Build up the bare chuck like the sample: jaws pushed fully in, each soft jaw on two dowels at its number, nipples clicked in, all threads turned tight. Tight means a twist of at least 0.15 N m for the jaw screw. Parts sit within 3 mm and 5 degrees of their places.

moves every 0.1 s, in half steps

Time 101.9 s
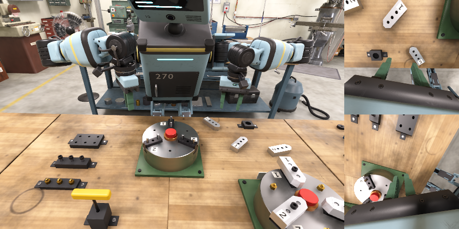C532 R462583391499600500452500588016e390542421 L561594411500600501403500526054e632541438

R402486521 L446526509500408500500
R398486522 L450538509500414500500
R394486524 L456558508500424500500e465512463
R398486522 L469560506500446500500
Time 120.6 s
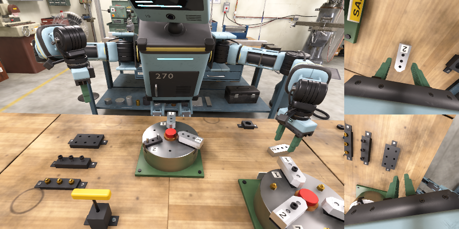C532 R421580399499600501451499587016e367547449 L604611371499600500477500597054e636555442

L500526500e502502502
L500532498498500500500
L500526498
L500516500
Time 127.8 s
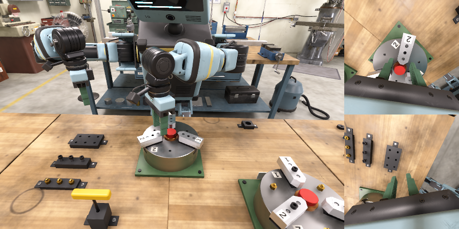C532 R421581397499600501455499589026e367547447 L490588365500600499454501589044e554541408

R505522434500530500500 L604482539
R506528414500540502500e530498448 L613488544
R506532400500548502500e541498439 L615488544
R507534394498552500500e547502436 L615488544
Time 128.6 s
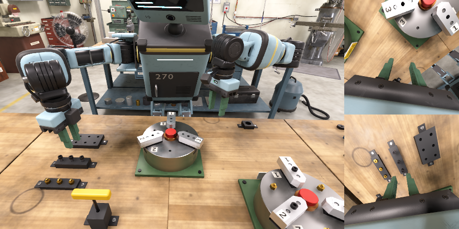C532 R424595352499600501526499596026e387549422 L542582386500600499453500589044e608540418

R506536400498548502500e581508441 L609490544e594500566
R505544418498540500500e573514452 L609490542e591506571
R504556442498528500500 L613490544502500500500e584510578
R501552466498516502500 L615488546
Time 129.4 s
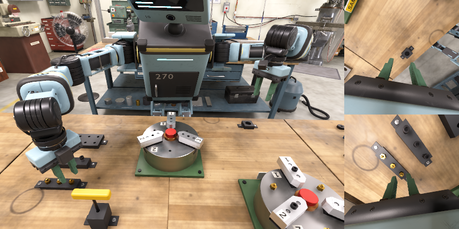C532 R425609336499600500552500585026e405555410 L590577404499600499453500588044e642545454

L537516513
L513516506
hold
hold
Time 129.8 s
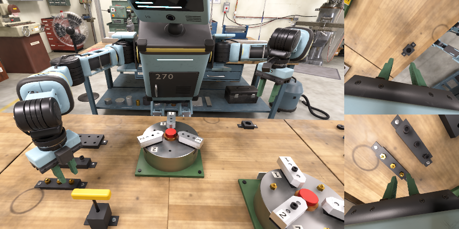C532 R425609336499600500552500586026e405555410 L592580405499600500454500589044e645547458

R500514500
R500526500
R500532498
R500528498
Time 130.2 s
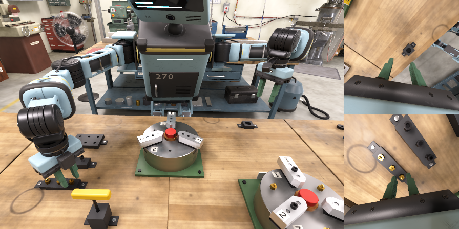C532 R425615335499600500552500586026e405557410 L592580405499600500454500589044e645547458

R500518500
hold
hold
R500498500500500500474
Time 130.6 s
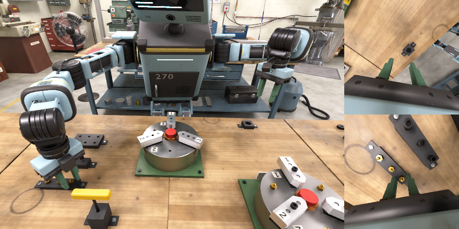C532 R425616335499600500552500586023e405559410 L592580405499600500454500589044e645547458

hold
R500500500
hold
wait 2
R500486500
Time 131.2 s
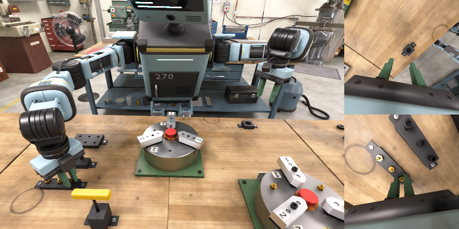C532 R425616335499600500552500586012e405559410 L592580405499600500454500589044e644547458

R500466500
R504436501
R514416504
R547416511e510456497
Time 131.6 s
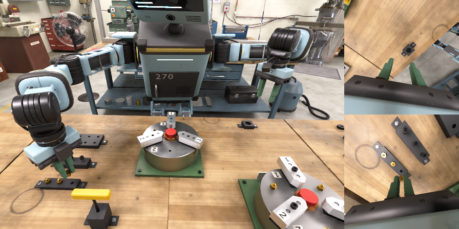C532 R426603336499600500552501585012e405553410 L592580405499600500454500589044e644547458

R584434520e519464493
R608458525e525476491
R617478528e534488487
R621482529e542490486
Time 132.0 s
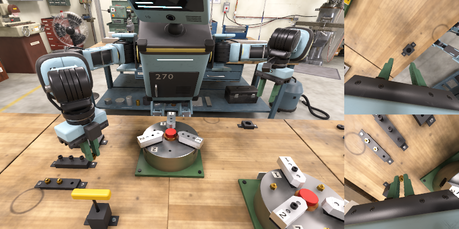C532 R448593341498600500552501585012e411547408 L592580405499600500454500589044e645547458

R621484527e553490483
R621486527e559492484
R623484529e567490483
R621484529e573492486
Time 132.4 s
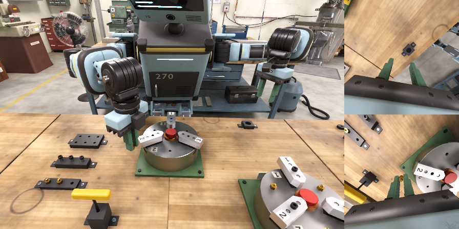C532 R475590347499600500552501585012e424545404 L592580405499600500454500589044e644547458

R617488528e578492489 Le498492502
R600512524e566504493
R576534517500502500500e555514494
R543544510 L500502500
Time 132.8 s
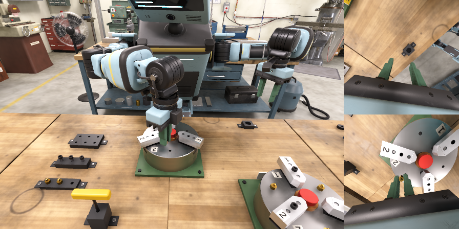C532 R497592353498600500553501585012e439546402 L593580405499600500454500589044e645546459

R516534504
R500518500
hold
R500500500
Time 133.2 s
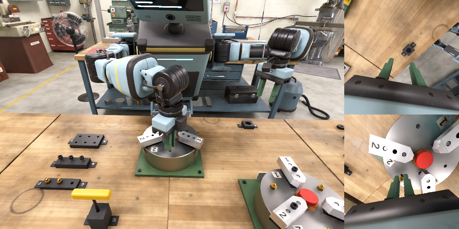C532 R499596353499600500553501585012e440548402 L592580405499600500454500589044e645546459

hold
hold
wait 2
R500502500
R500504500
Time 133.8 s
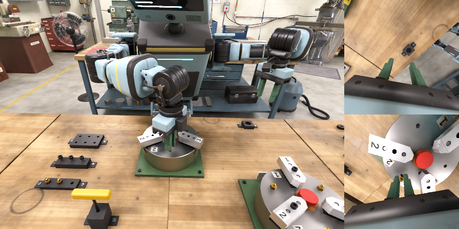C532 R499597353499600500553501585012e440548402 L593580405499600500454500589044e645546459

R500508500
R500510500
R500510500
R500510500
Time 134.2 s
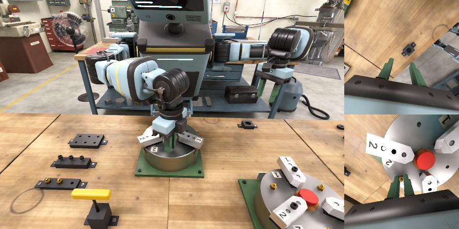C532 R499599353499600500553501585012e440549402 L593580405499600500454500589044e645546459

hold
hold
hold
R500500500500498500510
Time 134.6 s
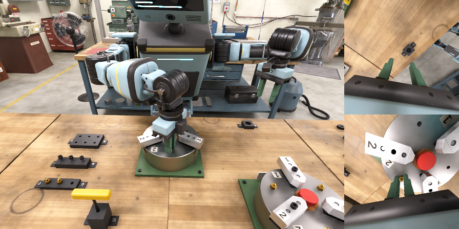C532 R499599353499600500552501585013e440550402 L593580405499600500454500589044e645546459

R500500500500498500506
hold
hold
R500496500
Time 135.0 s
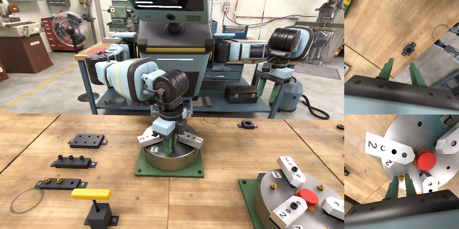C532 R499599353499600500552501586018e440550402 L593580405499600500454500589044e645546459

R500490500
R500488500
hold
R500498500
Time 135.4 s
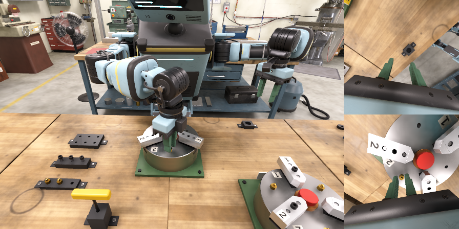C532 R499598353499600500552501585018e440549402 L593580405499600500454500589044e645546459

R500500500500500500482
hold
hold
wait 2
R500508500
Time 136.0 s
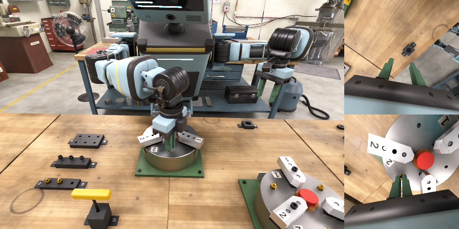C532 R499598353499600500552501585006e440549402 L593580405499600500454500589044e645546459

R500516500
R500524500
R500532500
hold
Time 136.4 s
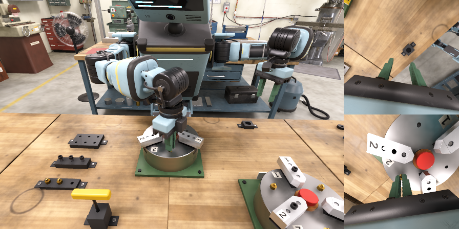C532 R499598353499600499552502585006e440549402 L592580405499600500454500589044e645546459

R500528500
R500518500
R500508500
R500500500
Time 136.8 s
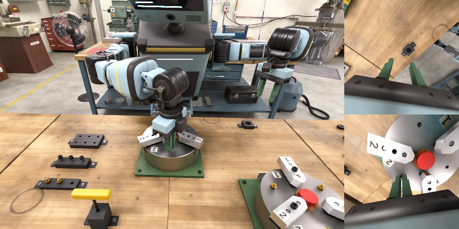C532 R499598353499600499552501585006e440549402 L593580405499600500454500589044e645546459

R500494500
R500492500
hold
hold
R500492500500500500512
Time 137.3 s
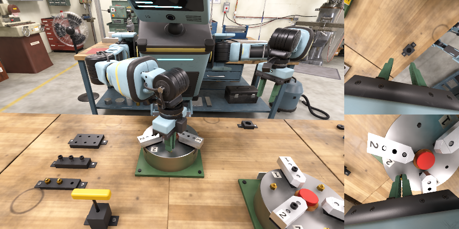C532 R499598353499600500552501585006e440549402 L593580405499600500454500589044e645546459

hold
hold
hold
R500494500
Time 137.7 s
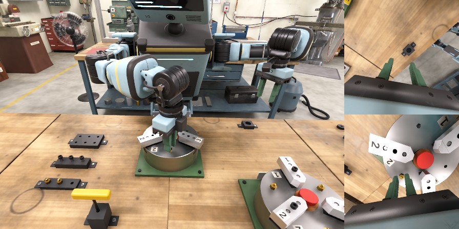C532 R499597353499600500552501585018e440549402 L592580405499600500454500589044e645546459

R500480500
R484462498500500500508e487474504
R457448492
R423458485
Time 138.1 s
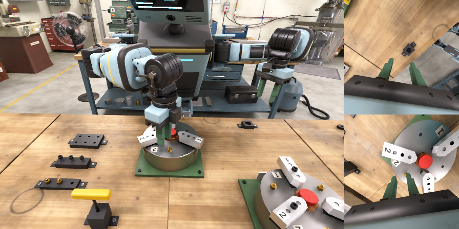C532 R495589352498600500552501585026e437544403 L593580405499600500454500589044e645546459

R398490478
R380516475
R376522475e419510517
R376520475e427504520
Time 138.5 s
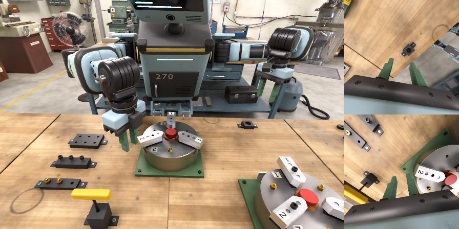C532 R467590346499600500552501585026e420546405 L592580405499600500454500589044e645546459

R378520475
R378524475
R377522473
R378522475
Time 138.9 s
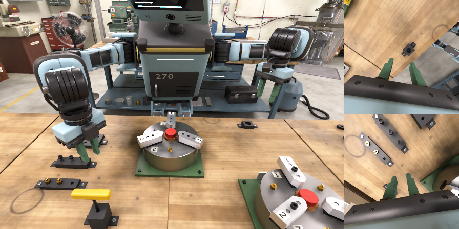C532 R440595341499600501552500586026e408548409 L592580405499600500454500589044e645546459

R378522477e468506514
R390532479e476508513
R414552482
R447558489
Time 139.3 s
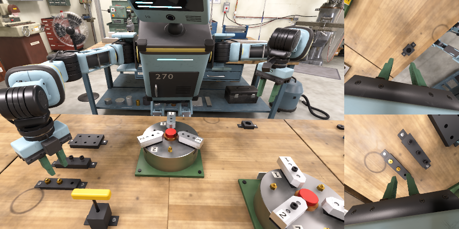C532 R418604336499600501552500585026e403552411 L592580405499600500454500589044e645546459

R477548495
R494528497
R500512500
hold
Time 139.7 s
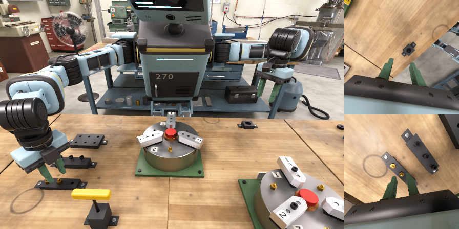C532 R416609336499600501552500586026e402555411 L593580405499600500454500589044e645546459

hold
hold
hold
R500512500
R500526500
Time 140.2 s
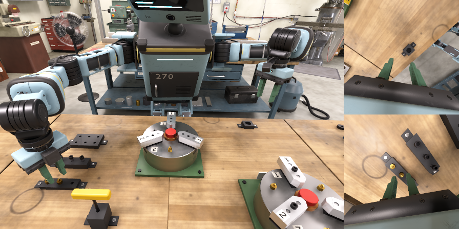C532 R416611336499600501552500586026e402556412 L593580405499600500454500589044e645546459

R500532500
R500528498
R500518500
hold
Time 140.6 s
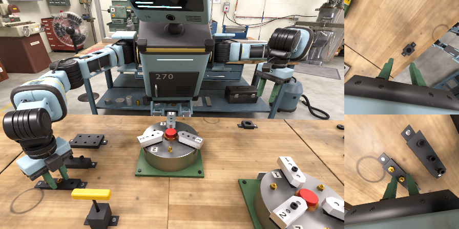C532 R416616336499600501552500586026e402559411 L593580405499600500454500589044e645546459

hold
R500498500498500500474
hold
hold
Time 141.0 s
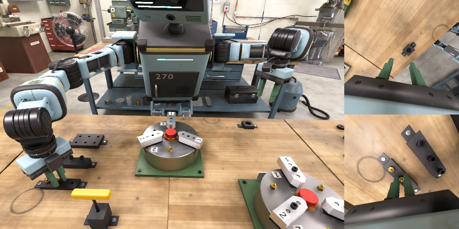C532 R416616336499600500552501586012e402559412 L592580405499600500454500589044e645546459

hold
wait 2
R500486500
R500468500
R502438500
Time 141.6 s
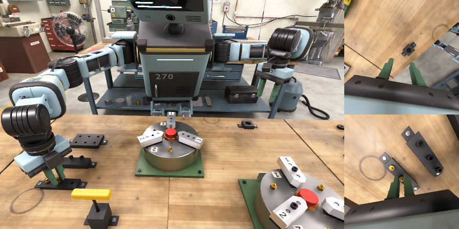C532 R416613336499600500552501586012e402557412 L592580405499600500454500589044e645546459

R511418506e500456500
R544416518
R576430533
R597454542
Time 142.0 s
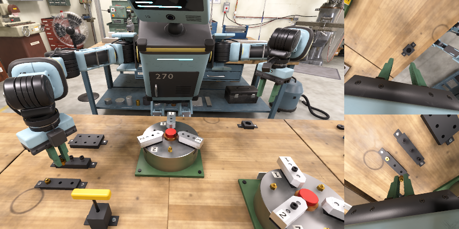C532 R425596340498600499552501585012e400549413 L592580405499600500454500589044e645546459

R609472545
R614482548e518488490
R616482549e526484487
R614480550e532488484
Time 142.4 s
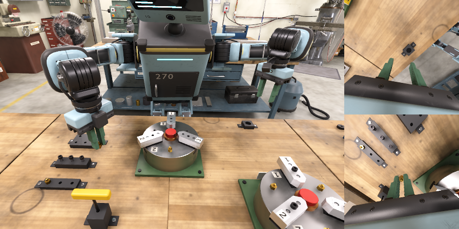C532 R450590350498600499552502585012e403546411 L592580405499600500454500589044e645546459

R614480550e539490483
R614482550e547490480
R612480548e557484480
R612482548e561484480
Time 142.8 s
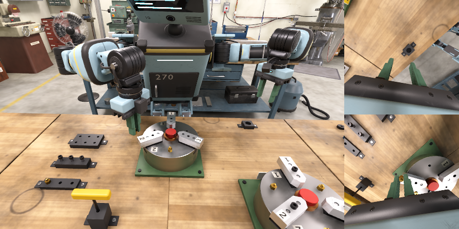C532 R475586362498600500552501585012e414544407 L593580405500600500453500589044e645546459

R614480548500500498500
R612488550
R613478546
R605500545
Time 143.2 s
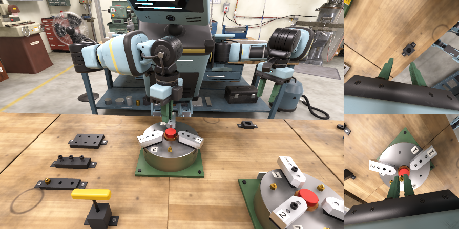C532 R500582372498600499552501585012e430541404 L593580405499600500453500589044e644546458

R593520541e570498494
R565546529
R534564515
R513560506
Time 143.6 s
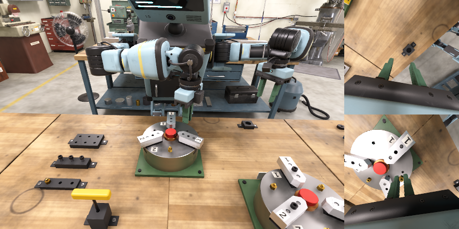C532 R514591379498600499552501585012e441544403 L593580405499600500454500589044e645546459

R504538501
R500518500
R500506500
hold
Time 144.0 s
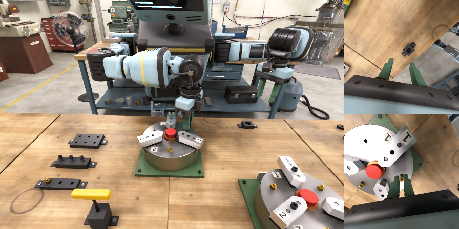C532 R515597379499600499552501585012e441547402 L593580405499600500454500589044e645546459

hold
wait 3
R500502500
R500504500
R500508500
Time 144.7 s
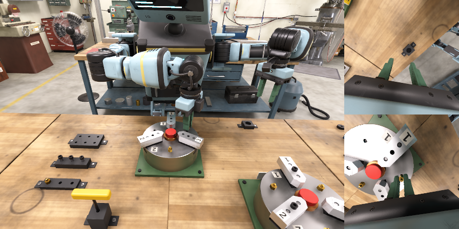C532 R515597379499600499552501585012e441547402 L593580405499600500454500589044e645546459

R500510500
R500510500
R500510500
hold
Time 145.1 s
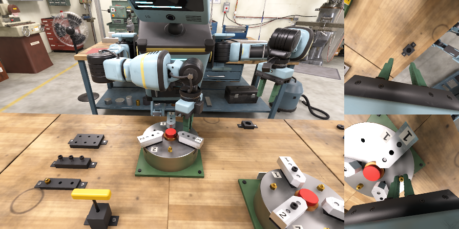C532 R515599379499600499552501585012e441549402 L593580405499600500454500589044e645546459

hold
hold
R500500500500502500510
R500500500500502500506
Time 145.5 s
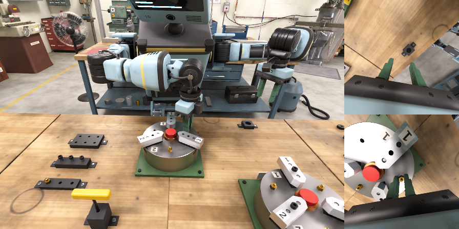C532 R515600379499600499553501585018e441549402 L593580405499600500454500589044e645546459

hold
hold
R500496500
R500490500
R500488500
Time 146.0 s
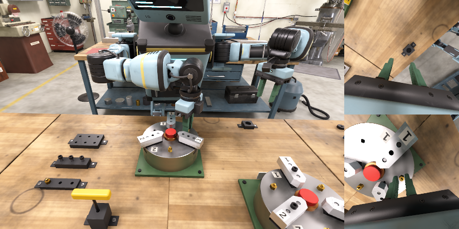C532 R515599379499600499553501585018e441548402 L592580405499600500454500589044e645546459

hold
hold
R500500500500500500482
hold
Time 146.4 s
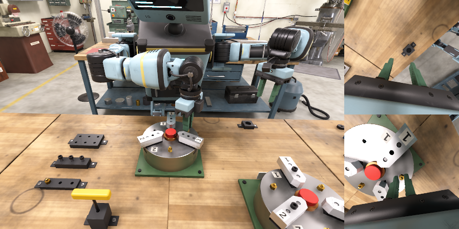C532 R515598379499600499553501585008e441548402 L592580405499600500454500589044e645546459

hold
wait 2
R500508500
R500516500
R500524500
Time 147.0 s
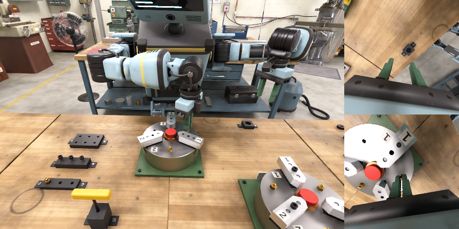C532 R515598379499600499553501585006e441548402 L592580405499600500454500589044e645546459

R500532500
hold
R500528500
R500518500
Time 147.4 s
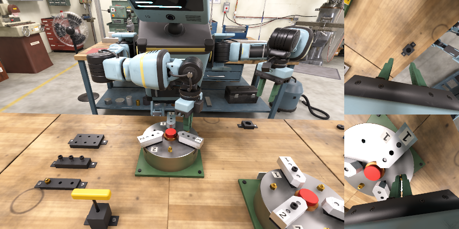C532 R515598379500600499553501585006e441548402 L592580405499600500454500589044e645546459

R500508500
R500500500
R500494500
R500492500
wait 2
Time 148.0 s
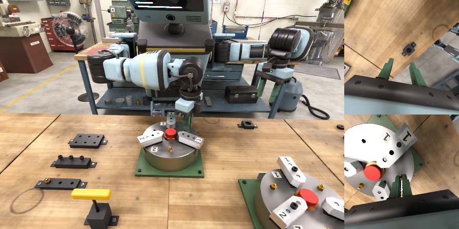C532 R515598379499600500553501585006e441548402 L593580405499600500453500589044e645546459

R500492500500500500512
hold
hold
R500502500
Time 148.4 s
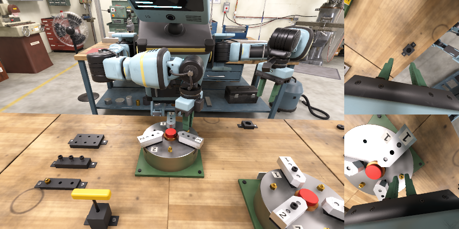C532 R515597379499600499553501585018e441548402 L592580405499600500454500589044e645546459

R500494500e504488501
R500482500
R488464496500500500508
R469446488
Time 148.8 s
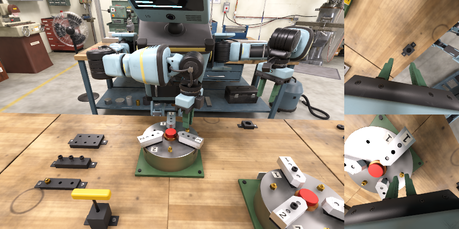C532 R515594379499600500553501585018e441545402 L592580405499600500454500589044e645546459

R441450476
R410478465
R393502459e416502510
R387510456e419506513
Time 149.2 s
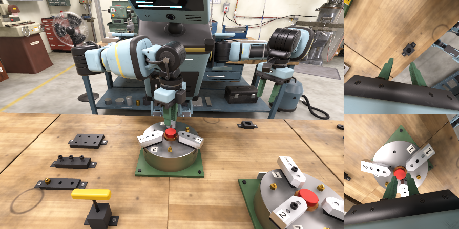C532 R496587372499600500553501585026e427543404 L592580405499600500454500589044e645546459

R389510456e425510516
R389512456500498500500e431510519
R389512456e434512521
R389512456e443510520
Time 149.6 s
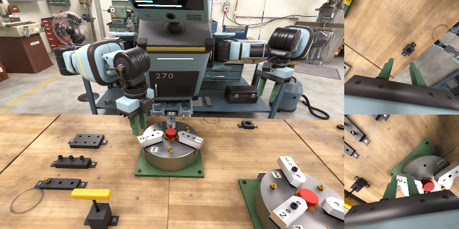C532 R472589362499600500552501585026e411545408 L592580405499600499454500589044e645545459

R387514456e451510519
R389506456e457502520
R389510456
R389516456
